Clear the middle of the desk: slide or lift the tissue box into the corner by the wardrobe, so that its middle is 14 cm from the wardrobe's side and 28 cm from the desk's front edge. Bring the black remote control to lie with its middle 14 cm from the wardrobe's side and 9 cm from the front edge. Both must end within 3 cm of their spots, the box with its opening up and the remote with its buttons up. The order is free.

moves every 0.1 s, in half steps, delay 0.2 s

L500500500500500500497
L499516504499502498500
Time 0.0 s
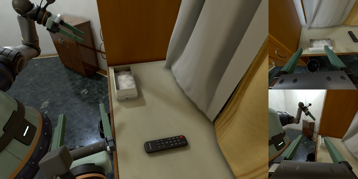C541 R468562304469508595595496532080e448609218 L438560418578559519523500403080e356581431

L497542512496504493495
L494568519493506488500
L495588524490508485493
L499598518489510487500
L507604512488510490492e465588392
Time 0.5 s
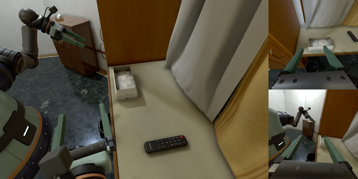C541 R468562304469508595595496532080e448609218 L437571421583555514520495402068e351595424

L519602499488508497500
L534600485489508503492
L551584467488508511500
L564568452489506522494
L574548438492504529500
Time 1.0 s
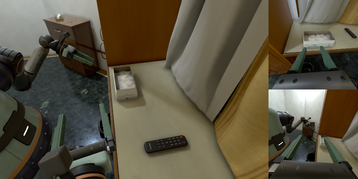C541 R468562304469508595595496532080e448609218 L443599420585552500511483402049e343616399

L576530430495504532495
L563516439497502530500
L546504455499500525500
L533498466499500518500
L533498466497500516500e559416557
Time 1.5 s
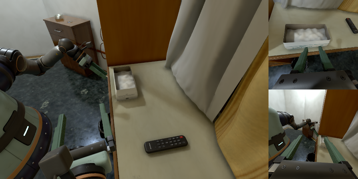C541 R468562304469508595595496531080e448609218 L462609405569572494512481403038e359605421

L532500470498500514496
L526498474500500515500
L526496476500500515500
L526496476501500513500
L527496472501500513500
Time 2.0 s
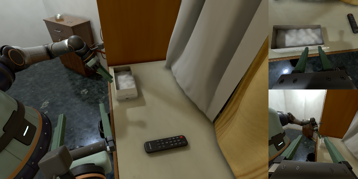C541 R468562304469508595595496531080e447609218 L470608396557582494515483403034e377587434

L527496472501500513500
L532494470500500515497
L535494464499500516500e587502471
L524494474499500512500e557494481
L509498490e521494493
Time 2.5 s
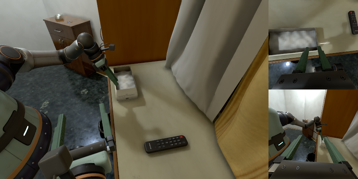C541 R468562304469508595595496532080e447609218 L478607388546589494518485403031e399592428

L500500500500500500500
hold
hold
L500500500
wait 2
L511516497
L523534492500498500495
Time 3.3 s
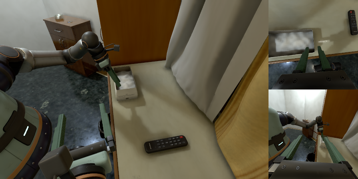C541 R468562304469508595595496532080e448609218 L481607386542590494518485403031e407591426

L525544493
L522546496500498500496
L515540498
L509530496
L504516499
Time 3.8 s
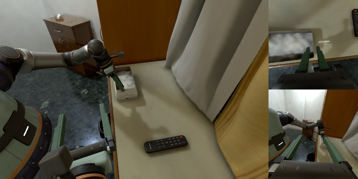C541 R468562304469508595595496532080e448609218 L486615385542591495519485403023e408595424

L502504501
hold
L500500500501500498477
hold
L500500500500500500500
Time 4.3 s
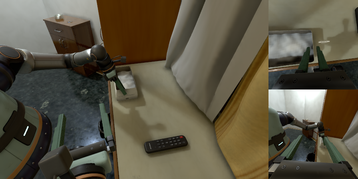C541 R468562304469508595595496532080e448609218 L487620385542591495520485403023e407596423

hold
hold
hold
L518500518
L537500538
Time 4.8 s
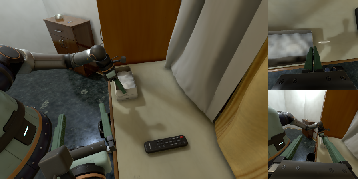C541 R468562304469508595595496532080e448609218 L487620385543590495520485403002e407596423

L550500550
L555500553
L559500557
L559500557
L559500555501502498500
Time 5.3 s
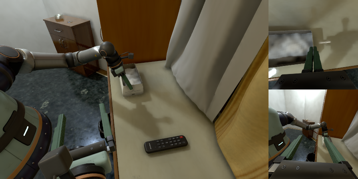C541 R468562304469508595595496532080e448609218 L497620394542591494519485403002e411594422

L557500554
L557500556
L555500553
L552500550
L544500544
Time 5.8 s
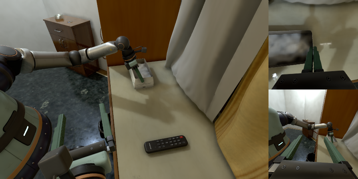C541 R468562304469508595595496532080e448609218 L512620410542591494519485403002e420590419

L536500535
L528500527
L519500520
L513500514501500498521
hold
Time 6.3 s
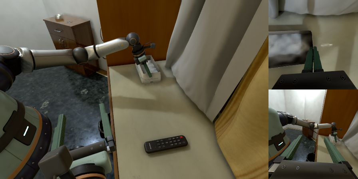C541 R468562304469508595595496532080e448609218 L523620420542591494519485403002e430583414

hold
hold
hold
hold
L493472502
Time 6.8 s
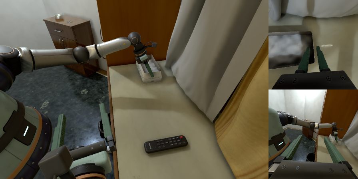C541 R468562304469508595595496532080e448609218 L525620422543590494518485403023e431582413

L488446499502500501503
L484438475
L485450444502500501508
L494474421502500501500
L500500400504500501514e515522477
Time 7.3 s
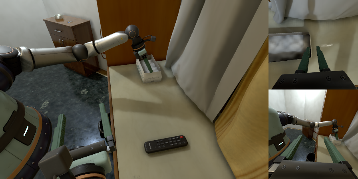C541 R468562304469508595595496532080e448609218 L522609418543590495519486403023e430580415

L502514392e520526468
L504514391504502501505e521522464
L503512395
L504514393504500501506
L503512395504500501500
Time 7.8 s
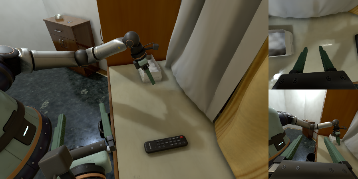C541 R468562304469508595595496532080e448609218 L523609391542591498518490402041e433584409

L503510395504500501505
L503512395504500501500
L503512395504500499505
L502512392
L503512397502500501505
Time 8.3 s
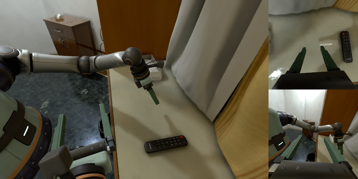C541 R468562304469508595595496532080e448609218 L524613362542591502519494402056e441586396

L504512393504502501500
L503512395504502499505e524480430
L504512399504500499500e517482426
L504510401504500501503e513480418
L502510415e509478432
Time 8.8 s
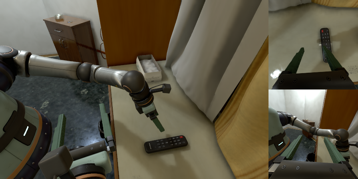C541 R468562304469508595595496532080e448609218 L525616333542591506518498402067e448584377

L503506440502500499500e505476456
L502504471
hold
L500500500
hold
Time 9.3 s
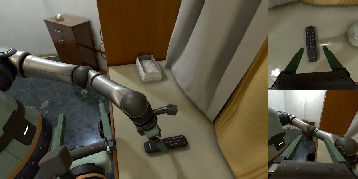C541 R468562304469508595595496532080e448609218 L526618316542591508518501402070e451578361

L499502502500500500497
L502520509
L504536516500498500496
L506546514
L508546509
L507540504
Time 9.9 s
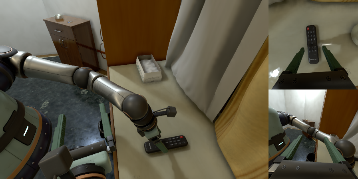C541 R468562304469508595595496532080e448609218 L526623318542591508519500402065e450581362

L508530502
L504516501
hold
hold
L500500500500500500460
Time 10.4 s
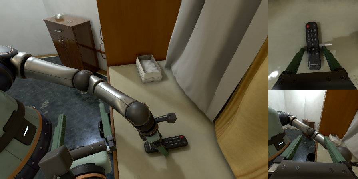C541 R468562304469508595595496532080e448609218 L528632319542591508519500402065e449584361

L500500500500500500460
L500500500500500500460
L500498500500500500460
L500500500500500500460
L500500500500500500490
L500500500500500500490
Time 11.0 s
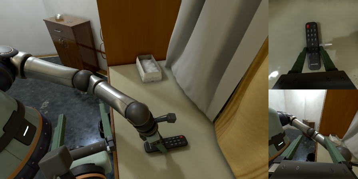C541 R468562304469508595595496532080e448609218 L528631319542591508519500402045e449584361

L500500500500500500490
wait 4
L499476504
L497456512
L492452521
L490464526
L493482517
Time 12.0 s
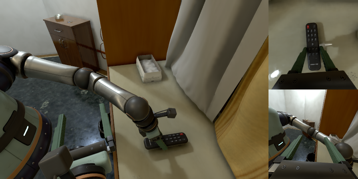C541 R468562304469508595595496532080e448609218 L527625321542590508519500402046e450582363

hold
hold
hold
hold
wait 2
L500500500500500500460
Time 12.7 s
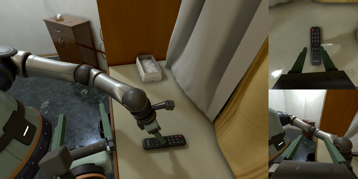C541 R468562304469508595595496532080e448609218 L526622324542591508519500402045e450581367

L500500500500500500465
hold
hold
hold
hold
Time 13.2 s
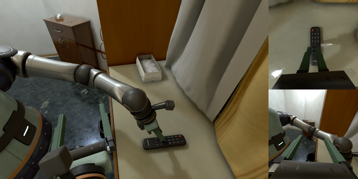C541 R468562304469508595595496532080e448609218 L526622324542591508519500402013e450581367

L498502491500508500540
L496504484500514500540
L497504489500510500540
L499502496500504500540
L500502500500500500540
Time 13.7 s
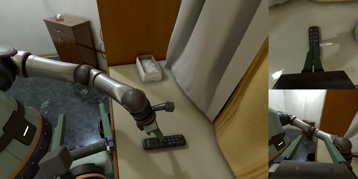C541 R468562304469508595595496532080e448609218 L526622322542591506514500401007e450582367

L500500500500500500540
L500500500500500500534
hold
hold
hold
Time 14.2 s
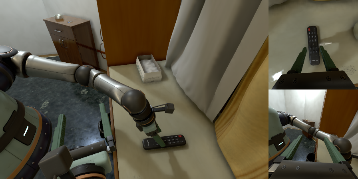C541 R468562304469508595595496532080e448609218 L525623322542591505512500401052e450582367

hold
L502504501500500500497
L502520501
L502536499
L502540499
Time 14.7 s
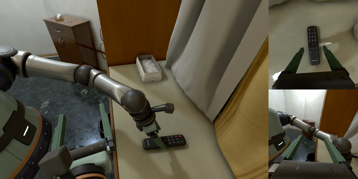C541 R468562304469508595595496532080e448609218 L526623322542591506512500401066e450582367

L502534501
L502520501
L502506501
L500500500
L500500500500500500460
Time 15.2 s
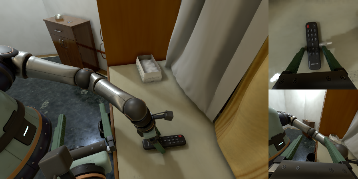C541 R468562304469508595595496532080e448609218 L526632322542591506512500401065e449585367

L500500500500500500460
L500500500500500500460
L500500500500500500460
L499500502500500500460
L500500500500500500490
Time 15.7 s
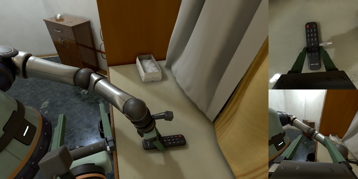C541 R468562304469508595595496532080e448609218 L526632321542590505512500401046e449585367

L500500500500500500490
L500500500500500500490
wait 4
L498478506
L497456512
L493454519
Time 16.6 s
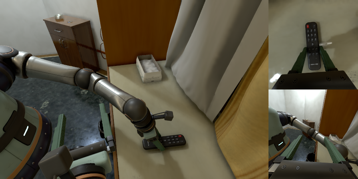C541 R468562304469508595595496532080e448609218 L526631322542591506512500401045e449585367

L489464524
L494480519
L498492506
hold
hold
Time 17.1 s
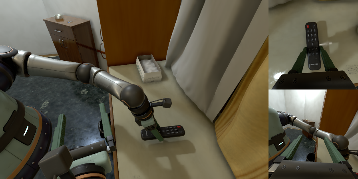C541 R468562304469508595595496532080e448609218 L525622326542590505512500401045e449582372

L485502525500498500500
L469502551500494500500
L457500577498492499500e474528576
L449500589499492502500e465526586
L445502597501492502500e458522588
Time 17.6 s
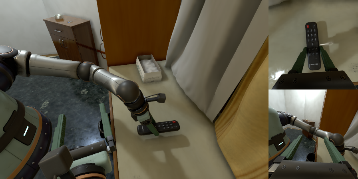C541 R468562304469508595595496532080e448609218 L520622334542590506515500401045e448584379

L443502598499492502500
L444502598500492500500
L447500597502492501500
L446500599501492502500
L449500598499492502500
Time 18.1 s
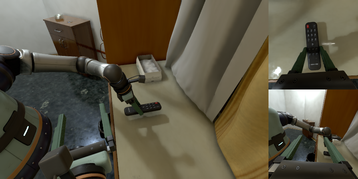C541 R468562304469508595595496532080e448609218 L505622360542590509522500403045e435590403

L450502600500492500500
L453502599500492500500
L455500599499492502500
L456500602500492500500
L458502602502492501500
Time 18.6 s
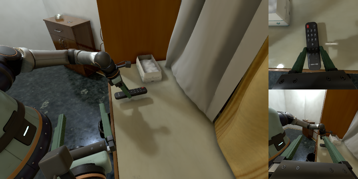C541 R468562304469508595595496532080e448609218 L491623388541591512530499404045e415589423

L460502601502492501500
L464500604500492500500
L468500605500492500500
L470504604500492500500
L473510594500492500500
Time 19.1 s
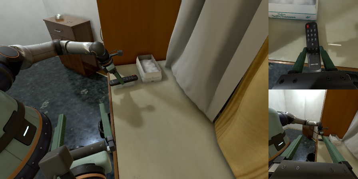C541 R468562304469508595595496532080e448609218 L480623417540591515537500407045e393580434

L478520577
L480530561502496501500
L488534534
L496532513
L499520502
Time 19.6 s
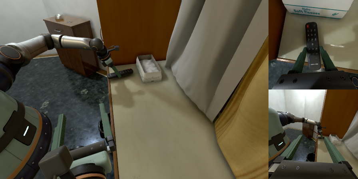C541 R468562304469508595595496532080e448609218 L473628438538591518541500409045e380572437

hold
hold
hold
L500504500498500499519
hold
hold
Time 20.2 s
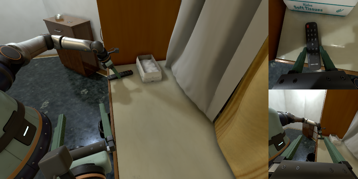C541 R468562304469508595595496532080e448609218 L473631439539590518541500409045e379573437

hold
hold
hold
L496488499
L489464495
L478438489
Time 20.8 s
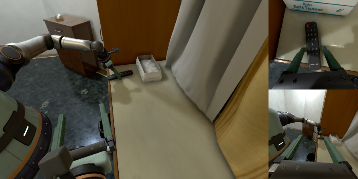C541 R468562304469508595595496532080e448609218 L473632439539591517541500409064e379573437

L467422484
L457416481
L450416477499500502500
L452428478
L461444483
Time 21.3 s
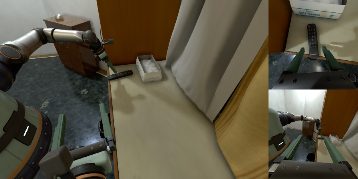C541 R468562304469508595595496532080e448609218 L465615435539590517541500409064e372563438

L476464489
hold
hold
hold
L500500500
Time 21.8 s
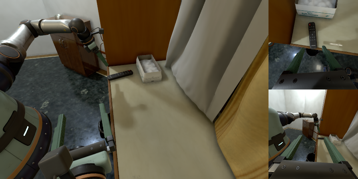C541 R468562304469508595595496532080e448609218 L457602431539591517542500409064e365556436

hold
hold
hold
hold
hold
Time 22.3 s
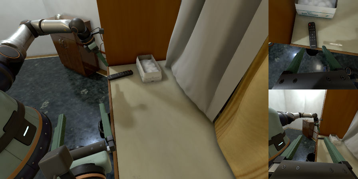C541 R468562304469508595595496532080e448609218 L457602431538591517542500409064e365556436

hold
hold
hold
hold
hold
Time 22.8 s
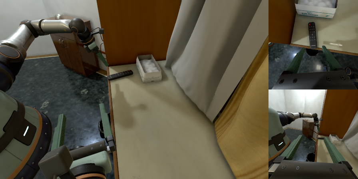C541 R468562304469508595595496532080e448609218 L457602431538591517542500409064e365556436

done
